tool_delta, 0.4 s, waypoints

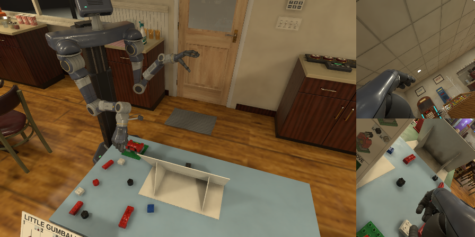R -283 846 796, 0 100 2, -10 2 -99, 13, tips 17 27 106, 17 66 107, 6 43 74, -10 40 66, -22 40 59. L 106 507 1235, 79 37 -48, -32 93 20, 96, tips 15 12 123, 21 -106 124, 4 -106 125, -13 -107 122, -28 -104 102. Base. Camera 955, 2 61 79, 100 -3 0

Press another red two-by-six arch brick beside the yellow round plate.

R500501500500500500501t500500500i500500500m500500500r500500500l500500500 L500500500 B514378584
